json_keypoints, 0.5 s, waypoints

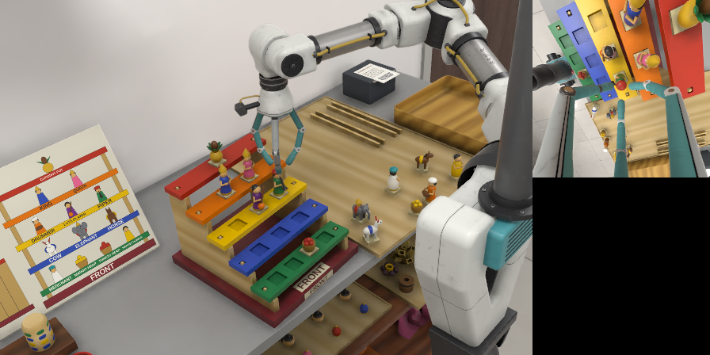R 564 -108 238, 3 1 -100, 66 -75 1, 34, tips 0 -23 200, 21 12 199, -20 11 199. Base. Camera -304 687 1028, 62 -54 -57, -70 -71 -9
{"arm": {"points": [560.6, -108.5, 357.6, 546.3, -87.6, 237.3, 581.7, -128.0, 238.0], "thumb": [0.0, -23.3, 199.7], "index": [20.6, 11.6, 199.2], "middle": [-19.8, 11.4, 199.2]}, "base": [0.0, 0.0, 0.000]}

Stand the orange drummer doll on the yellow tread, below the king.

{"arm": {"points": [462.6, -282.7, 328.6, 445.7, -260.5, 208.4, 483.5, -303.5, 208.8], "thumb": [0.0, -25.3, 199.7], "index": [21.5, 12.6, 199.2], "middle": [-21.8, 12.4, 199.2]}, "base": [0.1, -0.1, 0.000]}
